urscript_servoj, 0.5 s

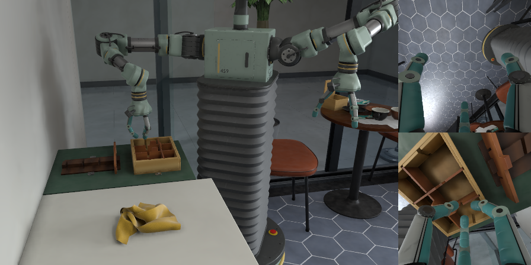R joints 101 67 -121 129 -124 82 -19, 358 -317 106, 1 2 -100, -52 -85 -2, 27, tips 0 -22 146, 19 11 147, -19 11 146. L joints -11 117 4 121 -94 83 -83, 346 428 262, 0 0 -100, 0 -100 0, 142, tips 0 82 147, 71 -41 147, -71 -41 147. Torso joints 402. Base. Camera 1609 361 641, -89 -30 -35, -33 95 0
servoj([1.7544, 1.1624, -2.1201, 2.2498, -2.1639, 1.4272, -0.3339]) # right
rq_move(206) # right
set_thumb([0.000, -0.022, 0.146]) # right
set_index([0.019, 0.011, 0.147]) # right
set_middle([-0.019, 0.011, 0.146]) # right
servoj([-0.1920, 2.0397, 0.0737, 2.1136, -1.6479, 1.4531, -1.4417]) # left
rq_move(0) # left
set_thumb([0.000, 0.082, 0.147]) # left
set_index([0.071, -0.041, 0.147]) # left
set_middle([-0.071, -0.041, 0.147]) # left
set_torso([0.402])
set_base([0.000, 0.000, 0.0000])

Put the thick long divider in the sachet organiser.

servoj([1.8119, 1.1530, -2.1748, 2.0727, -2.0647, 1.3949, -0.9679]) # right
set_index([0.018, 0.011, 0.146]) # right
set_base([0.000, 0.000, 0.0002])
